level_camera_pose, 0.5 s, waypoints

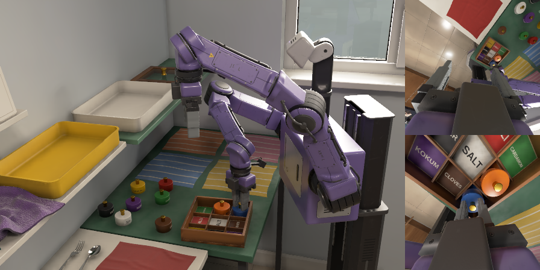R 100 878 1364, 0 100 0, -68 0 74, 26. L -45 478 1128, 0 100 0, -11 0 99, 94. Base. Camera 1709, -1 41 91, 100 3 0
R525719591500600500432500574026 L489620532500600500489500599094 B500500500

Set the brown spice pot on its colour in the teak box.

R525714591500600500432500574026
